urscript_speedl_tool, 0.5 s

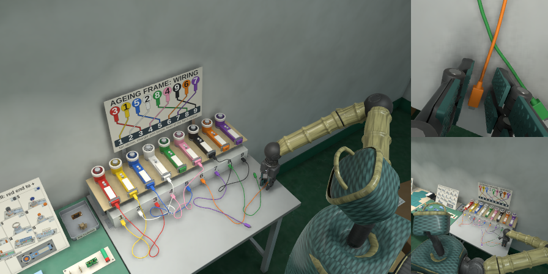R 343 1444 1206, 0 100 0, -73 0 69, 26. Camera 1464, 1 68 73, 100 -2 0

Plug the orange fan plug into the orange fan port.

speedl(in_tool([0.001, 0.000, 0.001, 0.00, 0.00, 0.00]), a=5)
rq_move(254)
